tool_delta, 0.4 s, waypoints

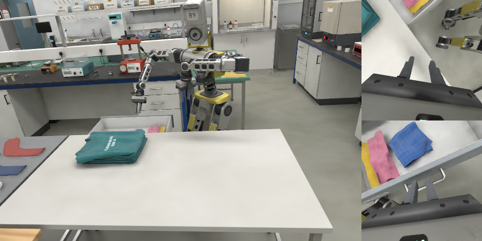R -410 786 1913, -17 83 -54, -95 0 30, 20. L -19 540 1456, -11 98 14, 82 1 57, 39. Base. Camera 1571, -4 42 91, 100 8 0

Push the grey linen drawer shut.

R485501532499501501500 L500500500 B500500500
